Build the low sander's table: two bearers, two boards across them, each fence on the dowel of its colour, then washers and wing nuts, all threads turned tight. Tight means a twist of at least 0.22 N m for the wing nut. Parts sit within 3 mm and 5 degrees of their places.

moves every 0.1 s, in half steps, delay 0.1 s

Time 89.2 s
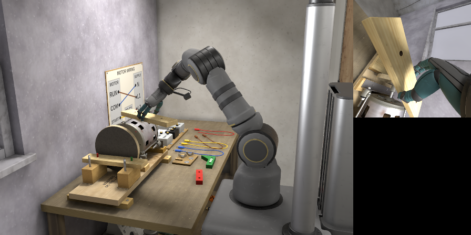C515 R471581562463584540433506426053t514507605i517572605m504572605e521526489

Rt500522497
Rt500520497i500487499m501493499
Rt499518498i500488499m501494499
Rt499516499i500489500
R489498494500496500500t499517498
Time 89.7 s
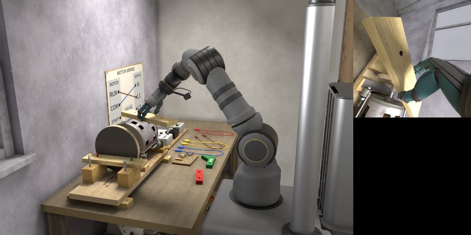C515 R471581562463584540433506426053t513507605i517572605m504572605e521526489

R470496481500490500500t500519498i500488499
R443496465500482500500t501524496i499485498m500492499
R417498451500474500500t501526496i499483498
R402510443500470500500t501525496i499484498
R397530441500468500500t501524496
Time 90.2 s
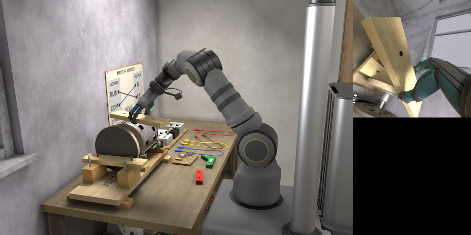C515 R458581554458584535444506418053t513507604i517572605m504572605e517528488

R403554450500470500500t501523497i500485499
R413578462500472500500t501522497i500486499
R422594472500474500500t501521497i500487499m500493499
R431604479500474500500t501519498i500488499
R440596483498478501500t501517498i500489499m500494499
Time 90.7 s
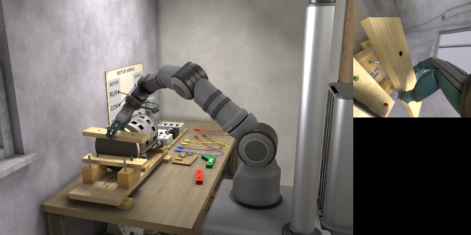C515 R439597545452584525463507407053t513507605i517572605m504572605e507540492

R453578488498482501500t501518498i500488499
R469550492500488500500t501519498
R486524496
hold
R500500500t501520498i499487499m500493500
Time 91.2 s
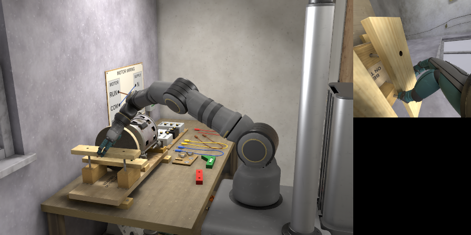C515 R432609544450584521471506404053t514507604i518572605m504573605e503549497

hold
R500498500t501521497i499486499
R501502504498502501500i500486499
R501510510
R502514511498504501500
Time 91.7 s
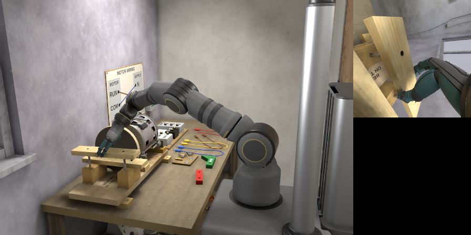C515 R432609544450584521470506405053t514507604i517572605m504573606e503550497

R502512509
R501510504
R501512502t500520498i500487499m500493499
R500522500
R500536500t500519498
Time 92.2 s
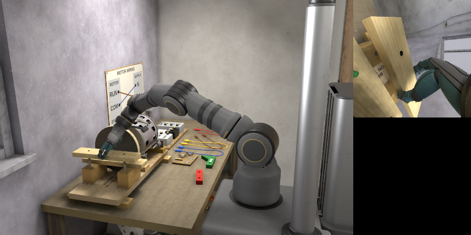C515 R432613545450584521469505405053t513507605i518572605m504573606e503551498

R500544500
R500538500
R500528500t501521498
R503518500
R502512499
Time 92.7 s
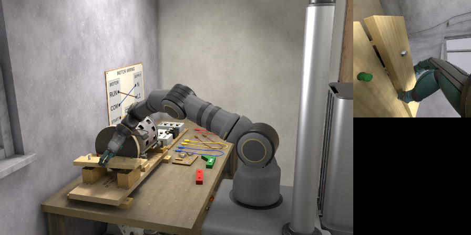C515 R432620545450584521469505405053t513507605i518572605m504572606e502554499

R500508500t501523497i499485499m500492499
Rt502524496i499484498
Rt502525496m500491498
hold
hold
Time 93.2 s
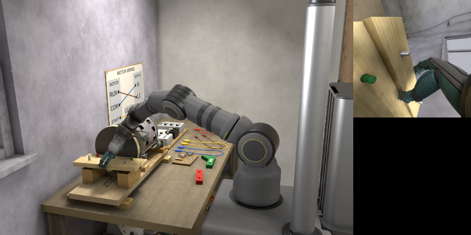C515 R432621545450584521469506405053t513507605i517572605m504572605e502554499

Rt501513499i500492500m500496500
Rt500501500i500501500m500500501
Rt500499500m500501500
Rt500499500i500501500m500501500
Rt501498500i500502500m500502500
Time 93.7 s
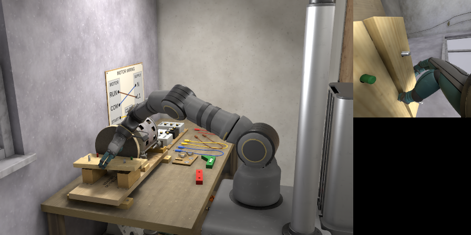C515 R432621545450584521469506405056t512505604i517574605m504574606e501555499

Rt501497500i500503500m500503500
Rt501495500i500504500m500504500
Rt501495500
Rt501495500i500501500m500501499
Rt502497500
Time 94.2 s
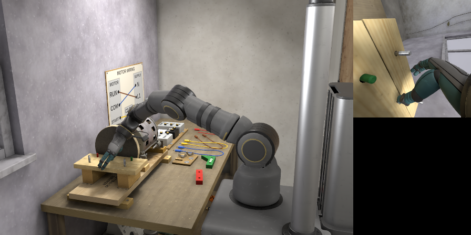C515 R432621545450584521469506405066t512499604i517578605m504577605e501555499

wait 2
R510480494t501500500
R521460487t501501500
R531440478t500502500
R540432470
R549438459
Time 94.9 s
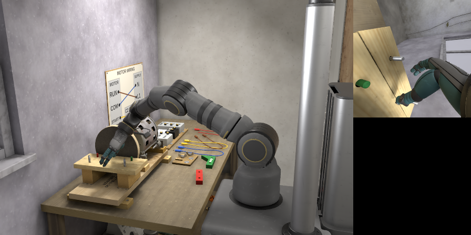C515 R436614543450584521469506405065t513500604i517578605m504577605e504546494

R560450456500502500500t500503500i500496500m499497500
R574474472500512500500t500508500i500494500m499495500
R588498497500522500500t500505500i500494500m500495500
R598518523498534501500t499505500i500494500m500495500
R602530541498540501500t499504500i500495500m500495500e527474495
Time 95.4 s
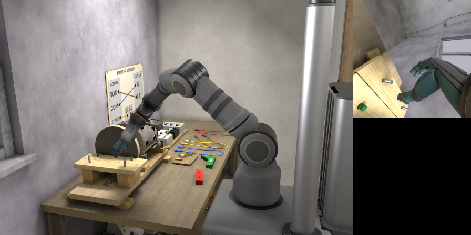C515 R451607537451584526461506408054t513506604i517572605m503573605e512532486

R603538551497544500500t500504500m500496500
R603540556497546500500t500507500i500495500
R601544557498546501500t500501500i501500500
R601546557498546501500t500507500i500496500m500497500
R601550557500546500500t500499500i500502500m500499500
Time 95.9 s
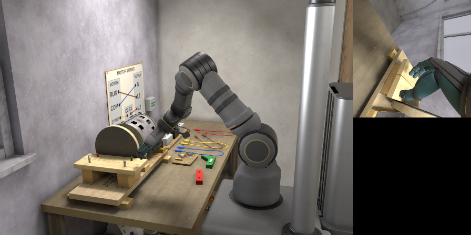C515 R472615547460583538436503424043t513512605i517566605m503568605e515530487

R601552557500546500500
R597552556500546500500m500501500
R593548554498546501500
R585546548498546501500
R578542543498546501500
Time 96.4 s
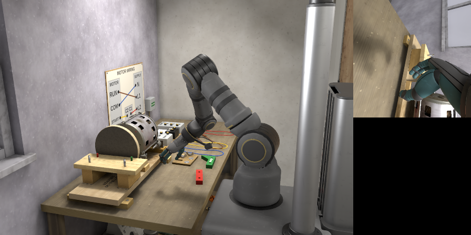C515 R496627561476583549412502453044t513511605i517568605m503567605e517533497

R574540539500546500500
R570536537500546500500e496520525
R566534533498546501500
R562532531498546501500
R555530526500542503500
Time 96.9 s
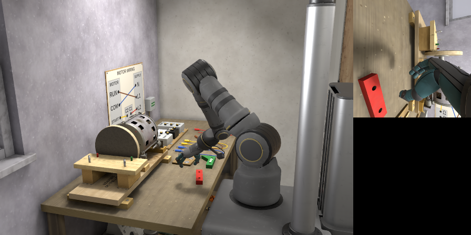C515 R512635569493584554401501486044t513511605i517568605m503568605e517538503

R547524523501534502500
R532514515500522500500
hold
R503502500500504500500
hold
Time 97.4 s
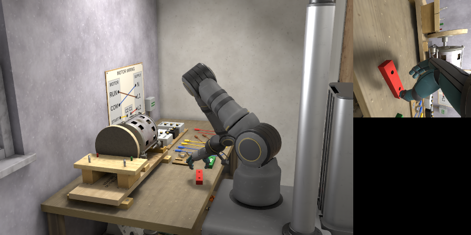C515 R520639573503584554400500506044t513511605i517568605m503568605e517539506

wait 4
R498500501
hold
R498500501
hold
hold
R500514500t500502500i500499500
R500528500t501508499i500495500m500498500
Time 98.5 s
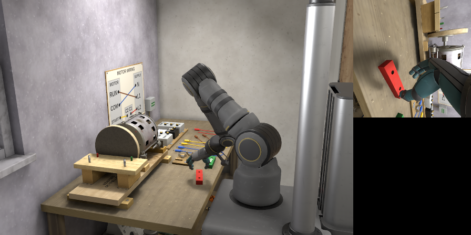C515 R520640573503584555400500506044t513511605i517568605m503568605e517540506

R500540500t500502500i500498500
R500542500t500505500i500497500m500498500
R500540500t501515497i500490498m500494499
R501534502t500502500i500498500m500499500
R500522500t500495500i500502500m500499500
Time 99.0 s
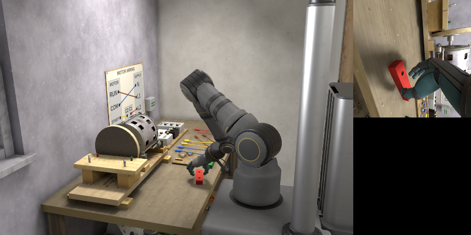C515 R520648573503584554400500506027t513522603i517560604m503563605e515546510

Rt499491501i500504501
Rt500495501
Rt500502500i500498500m500498500
Rt500506500i500495500m500496500
Rm500496500
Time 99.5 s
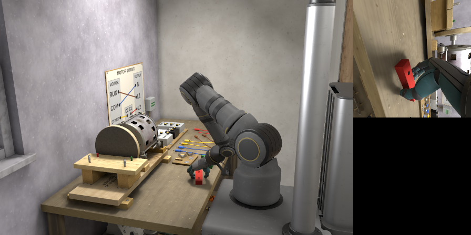C515 R520650573503584555400499506034t513516604i517562605m503562605e515547511

Rt500505500i501496500m500496500
Rt500504500i501495500m500496500
Rt500499500i500498500m500498500
Rt501510497i500493498m500498499
Rt502522493i499486496m500494498
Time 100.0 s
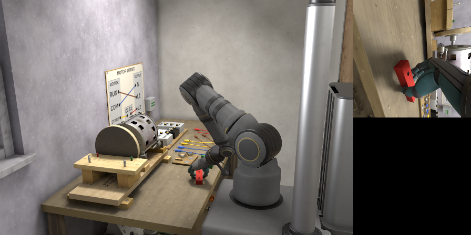C515 R520650573503584555400499506026t513520605i518558605m503558605e515547511

Rt502526491i500485495m500493498
Rt502520494i500488496m500494498
Ri500486496m500493498
hold
Ri499487497
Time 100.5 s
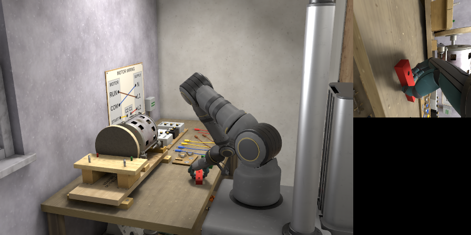C515 R520650573503584555400499506023t513522604i518557605m503558605e515547511

hold
R500496500t501518495i500488497m501494498
R497478500t501517495i500489497
R492456497t501516495m500495498
R467436487t501515496i499490497e499446448
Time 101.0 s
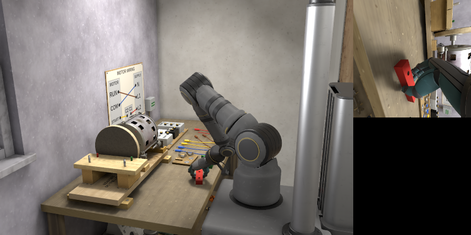C515 R520648573503584555400499506023t513522604i518557605m504558605e516545509

R441428475499502498500
R414426466499504498500t501514496
R401428460500506500500
R394432455500506500500t501516496
R393434451500506500500
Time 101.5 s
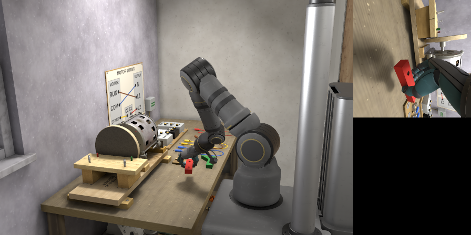C515 R505633567505584554400500509023t513522604i517557605m503558605e517530491

R393436445500506500500
R395438441500508500500
R397442434500510500500
R398444430500512500500
R401448424500514500500
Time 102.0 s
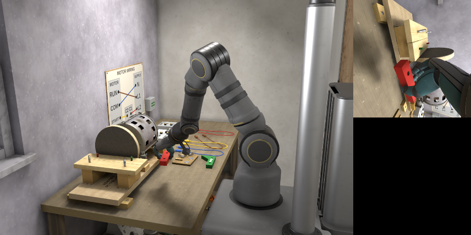C515 R482619554508584554401500515023t513522604i517557605m503558605e525521476

R402448421500514500500
R400450423500514500500
R397450425500514500500t500515496m501496499
R389456443500514500500
R380466464500512500500
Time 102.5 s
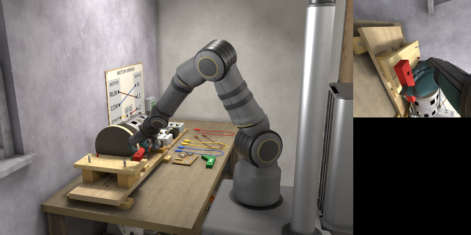C515 R463609539514584553403500524023t513522604i517557605m503558605e525521465

R377482502
R377498533500504500500i500491498
R383510561t501515495i500490497m500495498
R386518573t502518495i500489497m500494498
R390520578t502519494i500487496
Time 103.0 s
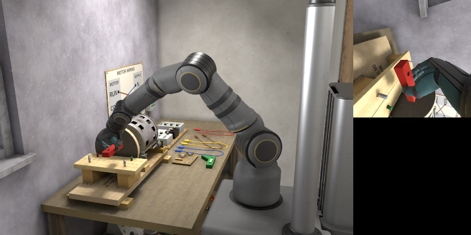C515 R434605541518584552405501531023t512522604i517557605m504558605e508533472

R396520578t502522493i500486496m500493498
R415516567
R437514553
R464506532t502521493
hold
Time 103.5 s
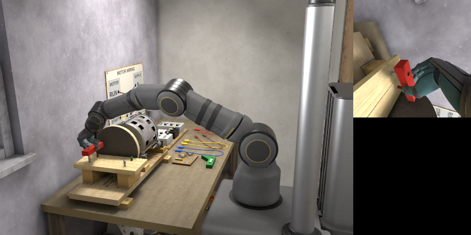C515 R416609554518584552405501531023t512522604i518557605m504558605e498549485

Rt501513496i499491497m500495498
R500498503
hold
Rt502515496
Rt502518495i500489498
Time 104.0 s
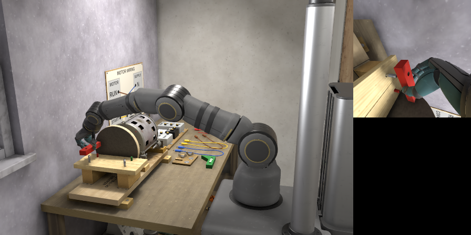C515 R414609556517584552405501530023t512522604i517557605m503558605e498553487

Rt502519494i500488497m500494498
hold
R503500500
Rt502517495i500489497
hold
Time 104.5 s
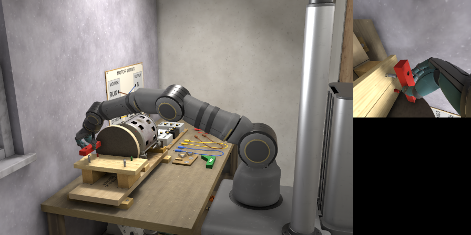C515 R414610556517584552405500530023t513522604i517557605m503558605e498552487

hold
R508504506497500503500t501516496i500490497m500495499
R514510509497500505500t501515496
R514512509497500505500
R507512505
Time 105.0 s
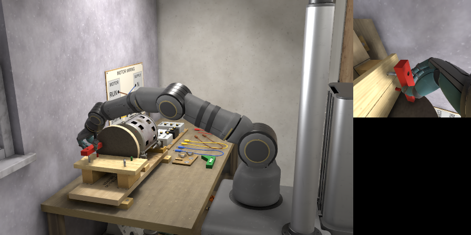C515 R415611557515585551405499530023t513522604i518557605m503558605e498551487

R503510503
R501512502
R501516502t501514496i499491498
R500518500
R500520500
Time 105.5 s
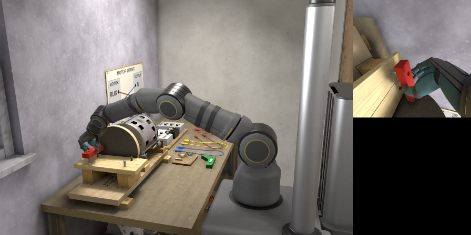C515 R416614557515585551405498530023t513522604i518557605m503558605e498552487

R500522500
R500520500
R500518500
R501516502
R501514502
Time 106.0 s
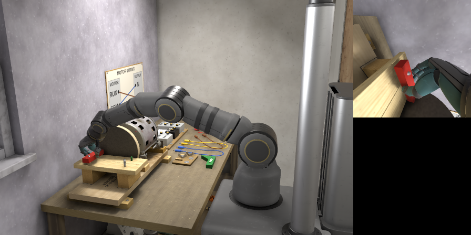C515 R416619557515585551405498530023t513522604i517557605m503558605e497554487

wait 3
Rt501507498i500495499m500498499
Rt501500500i500499500m500499500
Rt500499500i500501500m500501500
Rt500499500i500502500m500502500
Rt500499500i500503500m500503500
Rt500498500i500503500m500503500
Rt500493500i500508500m500506500
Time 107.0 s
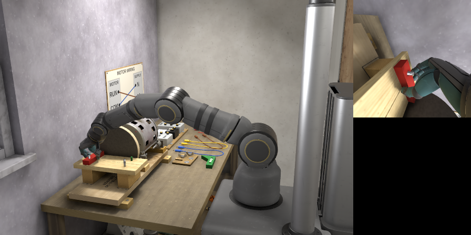C515 R416620557515585551405498530028t513519604i517560605m503560605e497554487

Rt500494500i500508500
Ri501507500
hold
hold
hold
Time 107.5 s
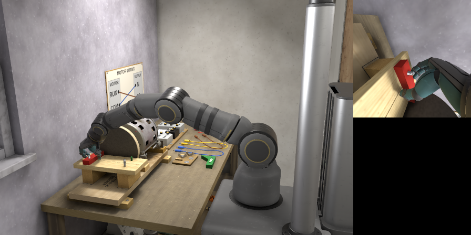C515 R416620557515585551405498530041t513513604i518568605m503566605e497554487

R498480494
R498458486i500500499
R499438469i500498500
R509436455t500498500i500499500m500502500
R536450450
R569468455
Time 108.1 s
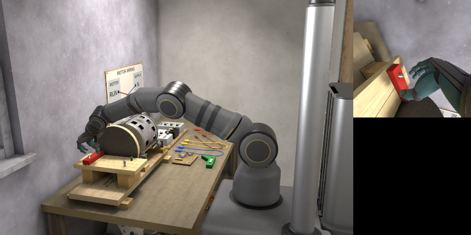C515 R416610552514585551405498530042t513512604i518567605m503567605e500545482

R603484465
R622492475
R630498481499498498500
R633502484
R632506493
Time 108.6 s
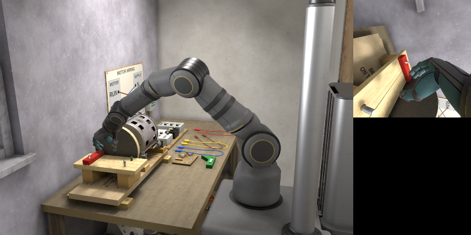C515 R439607545514585551404498529044t513511604i518567605m503568605e514528472

R632512504500500497500
R628520521500498497500
R622528536502498496500
R614534551502496496500
R608536562
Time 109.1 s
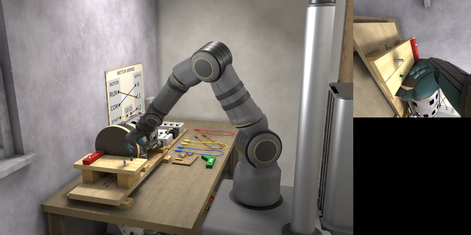C515 R467611547514584552404499527044t513511604i518567605m503568605e525521472

R603538572
R598540579500498500500e505506560
R594540583e493514562
R589538586
R588538591
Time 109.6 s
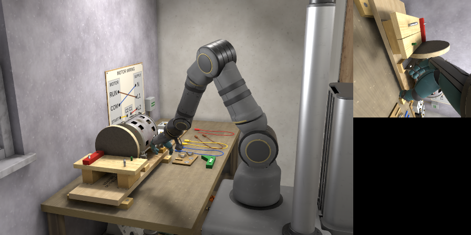C515 R489619563513584553403499526044t513511604i518567605m503568605e526522485

R588538591
R588538591
R588538591
R586538592
R586538592
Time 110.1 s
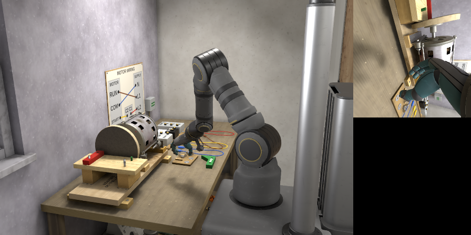C515 R508627583513584552403499526044t513511604i518567605m503568605e524531502

R586536592
R588536591
R586536589502500499500
R582536585
R568530571
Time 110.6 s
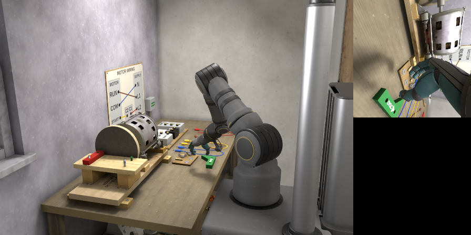C515 R527636603514584552403500525044t513511604i518567605m503568605e529545519

R552522553
R529512530
hold
hold
hold
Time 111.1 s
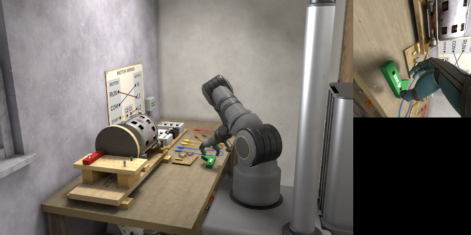C515 R536640611514584553403500525044t513511604i518567605m503568605e533551525

hold
hold
hold
R497498500
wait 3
R500514500t500503500i500497500m500497500
R500530500t500505500m501499500
R500540500t501515498i499491499m501495499
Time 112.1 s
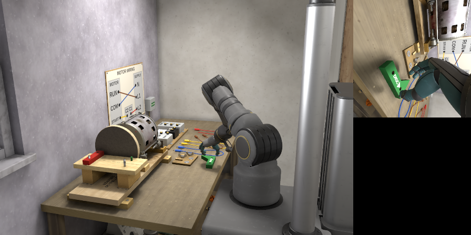C515 R536641611514584553403500525041t513513605i518566605m503566605e533553525

R500542500t500502500i500499500m500499500
R499538498t501510498i500493499m500495499
R499534498t499494501i500502501m500500501
R499522498
Rt499493501i500504501
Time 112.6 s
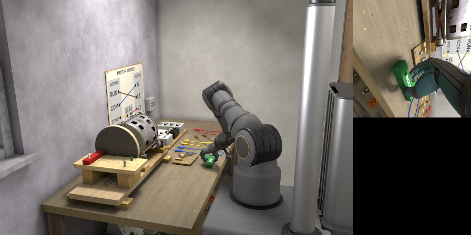C515 R536649612514584553403500525030t513519604i518561605m504563605e534558527

Rt500497500i500502500
Rt500504500i500496500m500497500
Rt500506500i500494500m500494500
hold
Rt500505500i501494500m500494500
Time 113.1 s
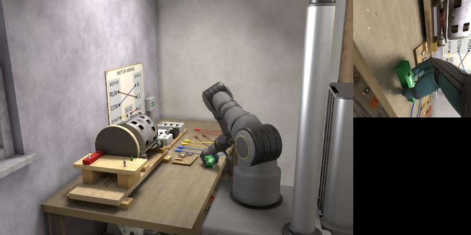C515 R536650611513584553403500525028t512519605i517560606m504560606e534558527

Rt501506499i500494499m500498499
Rt502518495i500487496m500495498
Rt503527490i500481493m500492496
Rt502524491i500484494m500492497
Rt502523492i500483495m500491497
Rt502522492i499484495
Rt502521493m500492498
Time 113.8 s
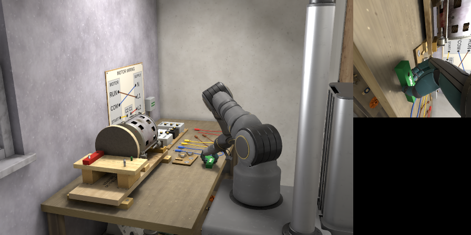C515 R536650611513584553403500525022t513522604i518557605m504558605e534558527

Rt502519494i499486496m500493498
R500498500t501517495i500487496m500494498
R499480498t501515496i500488497e491490492
R495460494t501512497i500490498m500496499
R475448471t500510498i500493498
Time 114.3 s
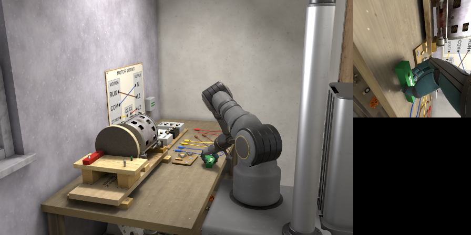C515 R536647611514584553403500526023t513521605i518557606m503557605e533556526

R454450442t500510498m500497499
R436460418t501509498
R425468406t501511498
R421474401t501513496i499492498
R420476400t502516496i499490498m500495499
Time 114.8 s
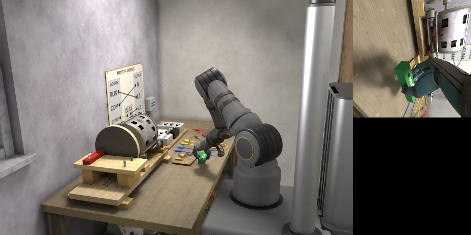C515 R524639597514584553403500526024t512521605i518557605m503557605e527544517

R421476399t502517495m500495498
R421476399t502518495i500488497m500494498
R420474400t501517495
R420472400t501516495i500489496
R420466403t501515496i500490497m501495498e498456416
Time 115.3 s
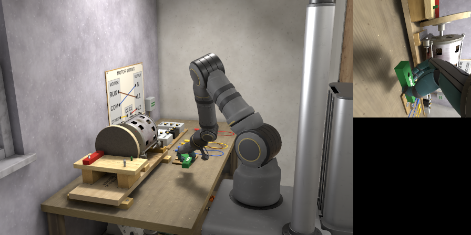C515 R505633573514584553403500526023t512521604i518556606m503557605e522529497

R421462404499502498500
R421452410
R421446413500502500500t501513497i499492498m500496499
R423440416500502500500t502514497i499491498
R423440416498504501500t502513497i499492498
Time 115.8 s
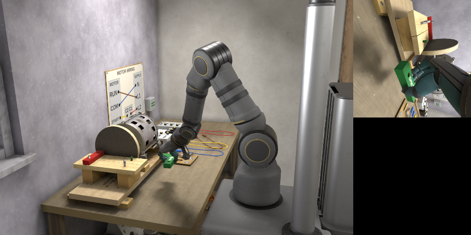C515 R488622554515583553404500527023t512521605i518557605m504558605e526521479

R422440417
R417440421t501512497
R403446439500502500500
R391454460t501511497i500492498
R381472495500502500500m500496499
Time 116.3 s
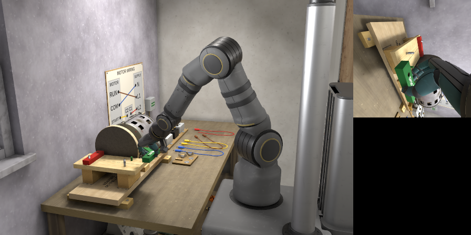C515 R469610539516584552404500529024t513521605i517557606m504557605e526520463

R384488522500502500500
R407500537
R431506534t501514496i499491497
R462504523t501516496i499489497m500495498
Rt501518495i500488497m500494498
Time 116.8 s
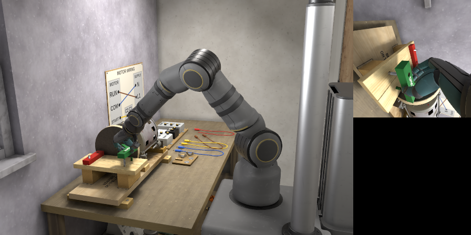C515 R450609544517584552405501530023t513521604i517557605m504557605e514527466

R495500504t501516496i500489497
Rt501513497i500491498m500496499
hold
Rt501513497
Rt501512497i499492498
hold
